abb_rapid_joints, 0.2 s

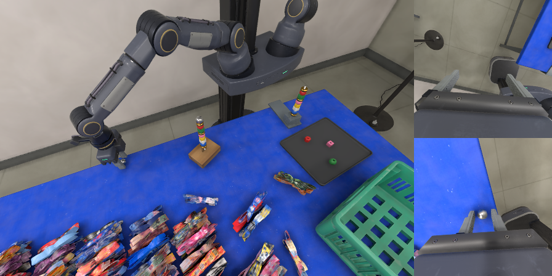R joints 67 48 -17 49 9 65 -146, 211 -774 17, 0 0 -100, -92 39 0, 38. L joints 11 7 -3 78 -19 90 -14, 406 398 323, 0 0 -100, 0 -100 0, 110. Torso joints 536. Base. Camera 698 -641 607, -54 25 -80, 51 86 -8
T_ROB_R: MoveAbsJ [67.1,47.6,-17.3,49.1,8.9,65.1,-146.2], vmax, fine, tool0;
T_ROB_R: g_MoveTo 37.7;
T_ROB_L: MoveAbsJ [10.6,7.4,-2.8,78.3,-19.1,89.6,-14.0], vmax, fine, tool0;
T_ROB_L: g_MoveTo 110.0;
Set_torso [536.3];
Set_base [0.0,0.0,0.0];

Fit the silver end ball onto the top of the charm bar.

T_ROB_R: g_MoveTo 16.7;
Set_base [-0.1,-0.2,0.0];
